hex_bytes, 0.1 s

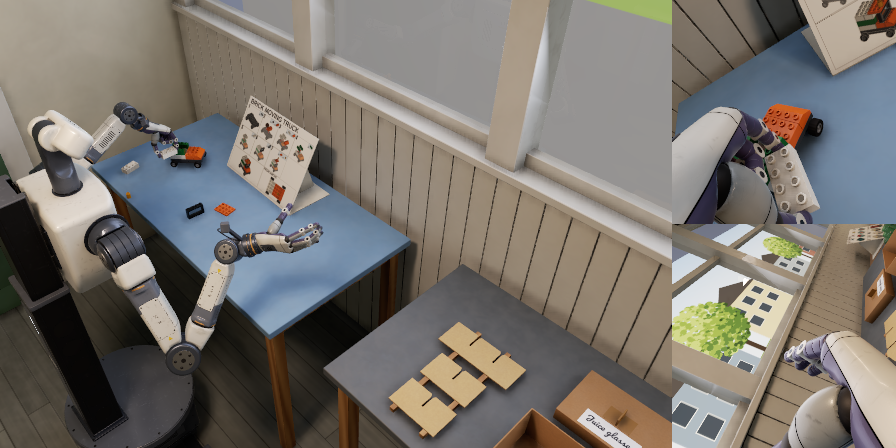R -107 1043 1262, 70 -36 62, 66 -1 -75, 96, tips 15 -12 123, 21 106 124, 4 106 125, -13 107 122, -28 104 102. L -679 1309 1997, 11 98 -13, -73 -1 -68, 37, tips 15 -12 124, 15 -86 126, 6 -44 67, -9 -40 59, -21 -39 54. Base. Camera 1410, -1 65 76, 100 2 0

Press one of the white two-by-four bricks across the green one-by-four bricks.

8008008008008008000008008008008008008008008008008008008008008008007E774A7CF845806669C3D8008008008008008008008008008008008007FC7F37EE800800800
